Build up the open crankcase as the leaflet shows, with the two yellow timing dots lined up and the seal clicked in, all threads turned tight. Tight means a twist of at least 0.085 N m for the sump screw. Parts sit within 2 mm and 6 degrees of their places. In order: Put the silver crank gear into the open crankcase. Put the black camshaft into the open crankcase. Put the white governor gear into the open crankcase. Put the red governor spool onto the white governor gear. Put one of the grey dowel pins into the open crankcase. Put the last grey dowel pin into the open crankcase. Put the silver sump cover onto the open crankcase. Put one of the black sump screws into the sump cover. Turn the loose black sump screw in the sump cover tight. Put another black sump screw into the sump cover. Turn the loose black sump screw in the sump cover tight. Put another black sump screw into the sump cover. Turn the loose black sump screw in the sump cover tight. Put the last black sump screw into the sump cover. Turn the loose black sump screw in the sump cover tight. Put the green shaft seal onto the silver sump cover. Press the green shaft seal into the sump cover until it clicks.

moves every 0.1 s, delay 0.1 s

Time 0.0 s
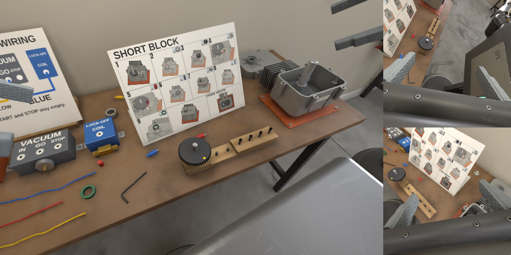C550 R581544358426558535525475594110e649533278 L456537285578556526547474416110e357538245

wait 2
R498503501498501501500
R494508504494502503500
R489513506490504505500e500513515
R484518508486505507500e499518521
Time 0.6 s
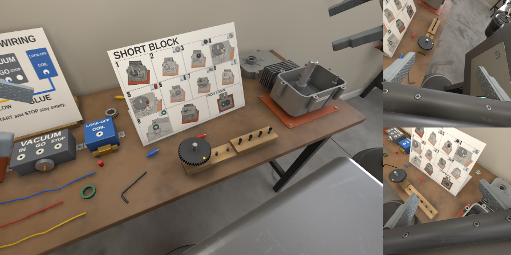C550 R580546359425558533526480594110e649534280 L456537285578556526547474416110e357538245

R479522510483506508500e496519526
R472525510479507508500e494518530
R465526510476507507500e490518537
R458527509473507506500e487518543
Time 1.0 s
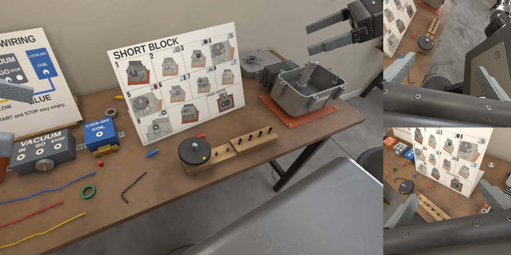C550 R571555363421556526536507593110e648542290 L456537285578557526547474416110e357538245

R454526507472508503500e482514546
R449524505472509500500
R446523502472509496500
R446521499472510493500e466496549
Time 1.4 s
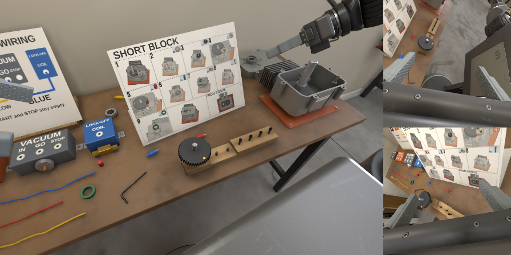C550 R551566366421560511545545577110e640548310 L456537285578557526547474416110e357538245

R449519497474513490500e465485544
R455515496478515486500e464474539
R462513495481517483500e461468535
R469511496485520482500e459463529
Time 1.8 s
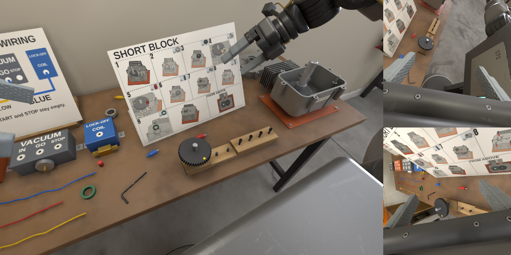C550 R529575366431572499564562546110e625542330 L456538285578557526547474416110e357538245

R478509500490522481500e461459521
R487505503494523482500e462457514
R494501506498524483500e465456507
R501498508501524484500e467455501
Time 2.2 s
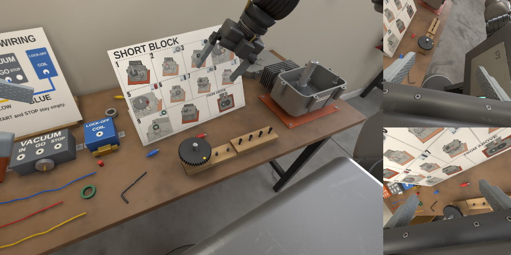C550 R519579366454589504588546511110e608525340 L456537285578557526547474416110e358538245

R506495511503524486500e471458496
R509491512505523489500e475462493
R510490511507520491500e479467491
R510490510507517493500e483473491
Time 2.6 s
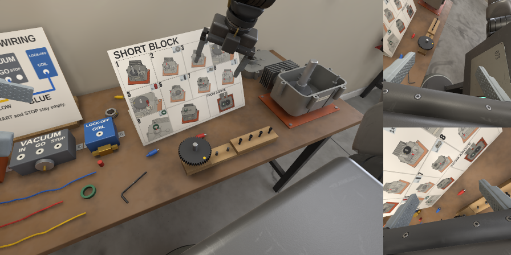C550 R521577370477595519594527479110e595507339 L456537285578556526547474416110e358538245

R509491508505513495500e487480492
R507493506504509497500e492486494
R505496503502505498500e496492496
hold
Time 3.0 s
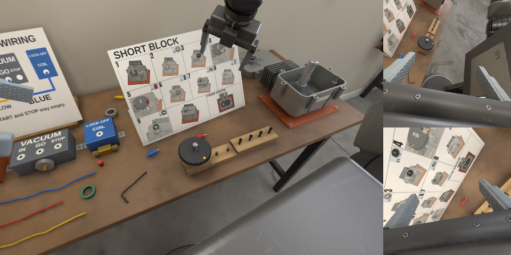C550 R525573374490595531590522462110e590498335 L456537285578556526547474416110e358538245

hold
hold
B499500505
B496500517
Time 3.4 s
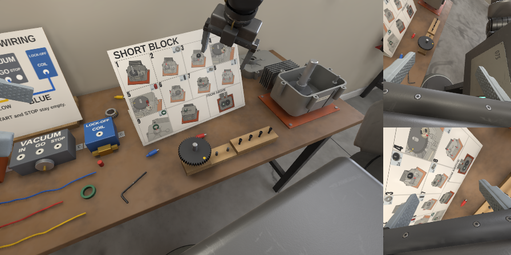C550 R525572374491595531589522461110e589497335 L456537285578557526547474416110e357538245

B492500533
R498499498 B488499548
R497499498 L498499497 B485499560
B483499566
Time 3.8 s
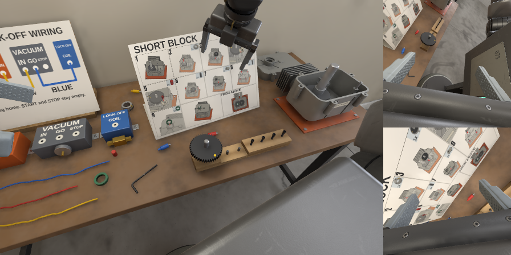C550 R525573374491595531589522461110e591497334 L456537285578557526547474416110e358538249

L500500499 B482499569
L501500499 B483499566
B485499561
B487499551
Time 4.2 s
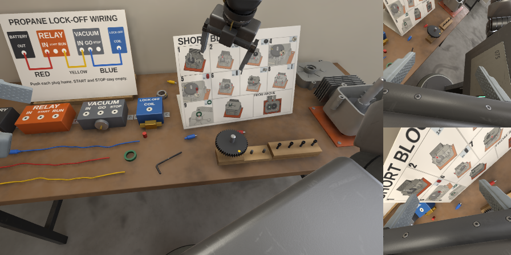C550 R524573374491595531589522461110e591497334 L456537285578556526547474416110e358538249

B491500537
R501500501 L501500501 B495500520
L502500502
R503501501
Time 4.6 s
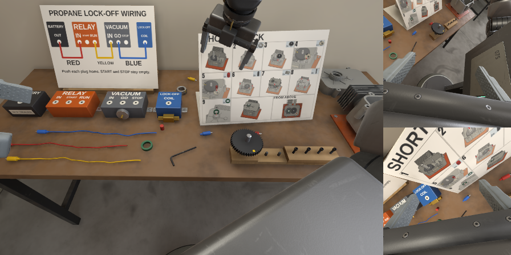C550 R525572374491595531590521461110e589497336 L456537285578556526547474416110e358538246

hold
L500500500
R499499499
hold
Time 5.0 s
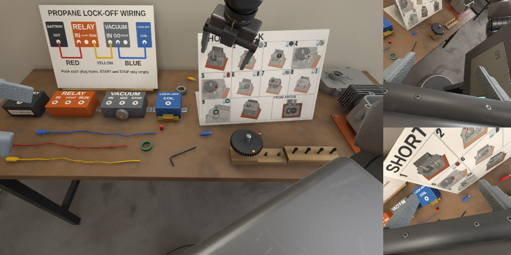C550 R525572374491595531589522461110e589497335 L456537285578556526547474416110e357538245

hold
hold
hold
hold
R494496501500500501460
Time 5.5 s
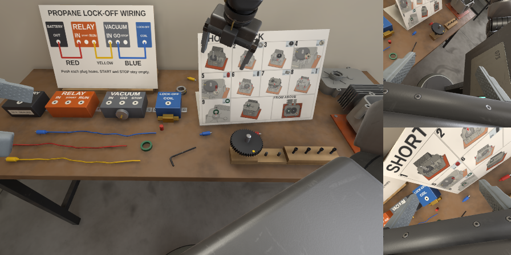C550 R525572374491595531589522461110e589497335 L456537285578557526547474416110e357538245

R486493503500501502460
R470496507500502503460
R454503510500503504460
R442512514500504505470
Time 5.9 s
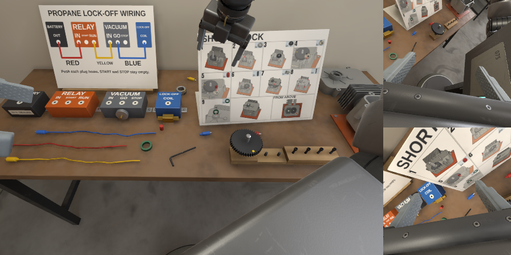C550 R518571376489594531588524460091e583496337 L456537285578557526547474416110e357538245

R436518517500504505500e445507516
R433515520500504503500e436508512
R435510521500503501500e430508506
R438511523500503498500
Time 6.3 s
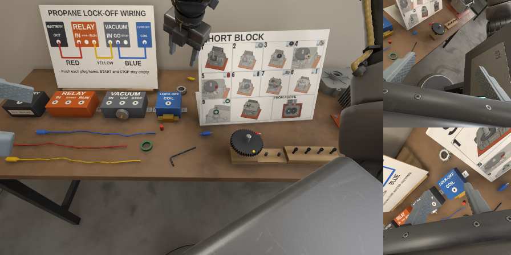C550 R492577383485594531584529454061e559498343 L456537285578557526547474416110e357538245

R446515527500503495500
R470526530500504492500
R497536531501505489500
R525543530501505486500e471537507
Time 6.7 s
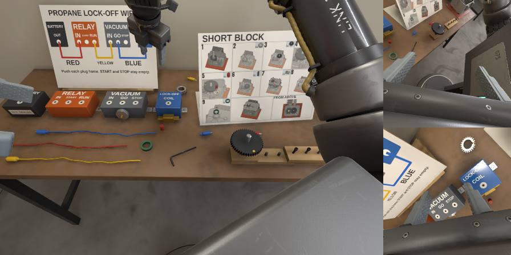C550 R471584394494595531584522450061e529507343 L456537285578556526547474416110e358538246

R541546527501505486500
R545544522500505488500
R539537516501504490500
R527527509501503493500
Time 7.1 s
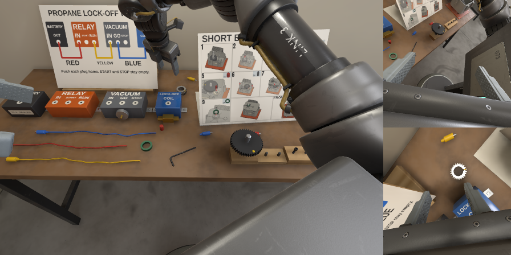C550 R484603405514594530582505443061e520522346 L456537285578557526547474416110e357538245

R514518504501501496500
R506508502
hold
R501500500
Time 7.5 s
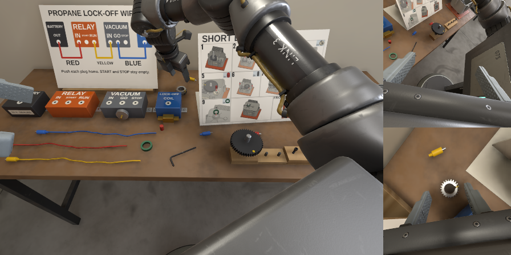C550 R492612408522593531581500442061e521527348 L456537285578556526547474416110e358538245

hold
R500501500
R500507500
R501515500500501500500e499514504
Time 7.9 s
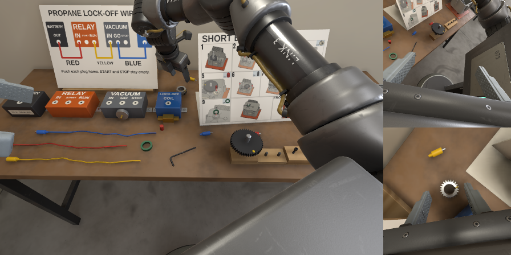C550 R492612408522593531581500442061e521527349 L456537285578556526547474416110e357538245

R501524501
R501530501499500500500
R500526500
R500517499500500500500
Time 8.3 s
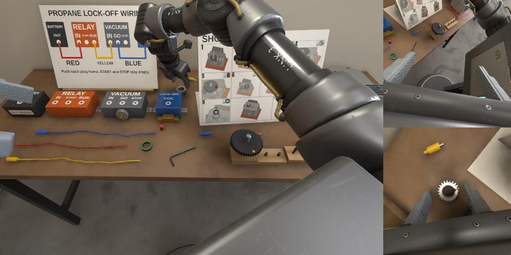C550 R492621408522593530581500441061e520535350 L456537285578557526547474416110e357538245

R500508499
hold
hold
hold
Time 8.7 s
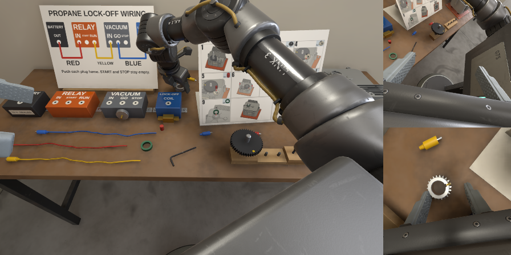C550 R492626408522593531581500441061e520538351 L456537285578556526547474416110e357538246

R501497500
R501490501
R500484505
R498482509
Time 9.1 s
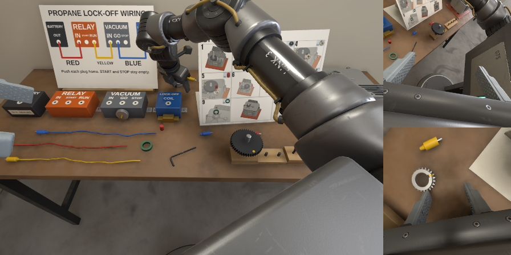C550 R492624408522593530581500441061e520537350 L456537285578556526547474416110e357538245

R498485510
R498488509
R499493506
hold
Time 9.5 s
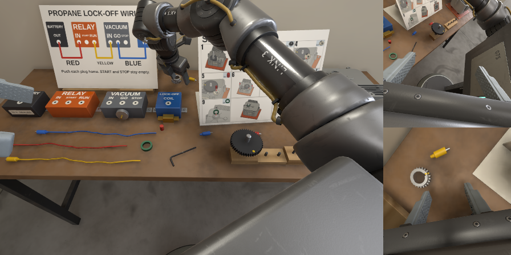C550 R492617412522593530581500441061e517536349 L456537285578556526547474416110e358538245

hold
hold
R500496502500498500500
R499492507501495500500
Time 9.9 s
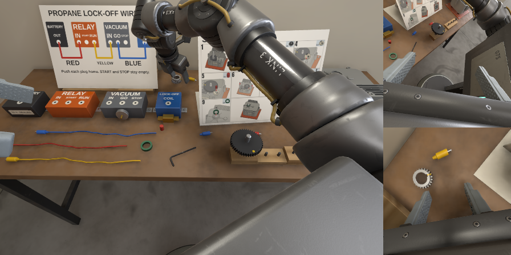C550 R491617413522593530581500441061e516536348 L456537285578556526547474416110e358538245

R497492517503487500500
R496495525506478500500e519499508
R496499525508471500500e534500514
R496501520510469499500e541501516
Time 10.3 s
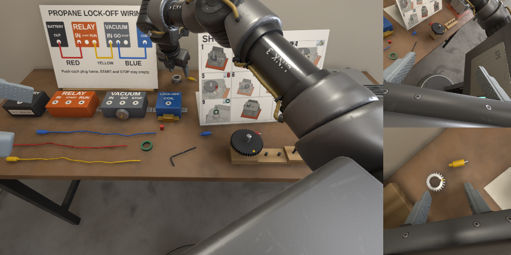C550 R490614421514591540593502463061e520534350 L456537285578556526547474416110e358538245

R493500516511471498500e536503513
R490499512511475497500e527505509
R491502508508483498500e517507506
R495506505504491499500
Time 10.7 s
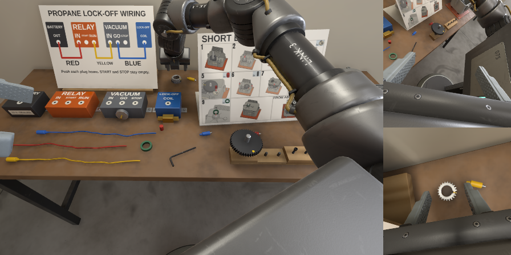C550 R487614427498583555600501502061e534536355 L456537285578557526547474416110e357538245

R498505503
R500501501501499500500
hold
hold
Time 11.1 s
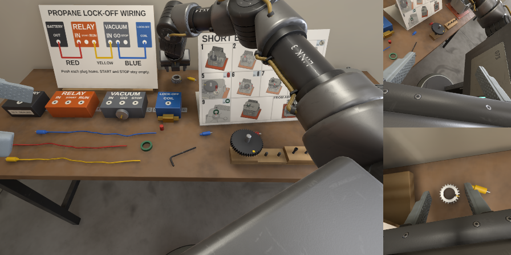C550 R486616428496582557600500508061e536537356 L456537285578557526547474416110e357538245

R500505500500501500500
R500511501
R500517501
R500520500
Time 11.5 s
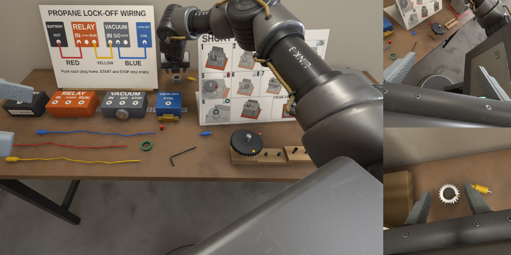C550 R486619428496582557600500507061e536539356 L456537285578556526547474416110e358538245

R499517500
R499512500
R500506500
hold
